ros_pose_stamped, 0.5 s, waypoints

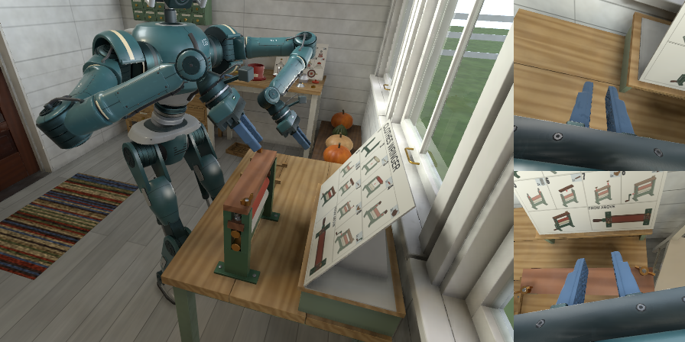R 554 -182 1073, 53 36 -76, 57 -82 0, 32. L 484 190 913, 65 28 -71, 40 -92 1, 18. Base. Camera 936 -658 1360, -53 67 -51, 77 64 4
right_pose: {position: {x: 0.5541, y: -0.1823, z: 1.0726}, orientation: {x: -0.897, y: -0.279, z: -0.328, w: 0.100}}
right_gripper: {position: 0.0323}
left_pose: {position: {x: 0.4844, y: 0.1905, z: 0.9131}, orientation: {x: -0.904, y: -0.192, z: -0.375, w: 0.075}}
left_gripper: {position: 0.0181}
base: {forward: 0.0000, left: 0.0000, turn_left: 0.000}

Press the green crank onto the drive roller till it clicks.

right_pose: {position: {x: 0.5539, y: -0.1823, z: 1.0724}, orientation: {x: -0.897, y: -0.278, z: -0.328, w: 0.100}}
left_pose: {position: {x: 0.4891, y: 0.1957, z: 0.9153}, orientation: {x: -0.904, y: -0.192, z: -0.376, w: 0.075}}
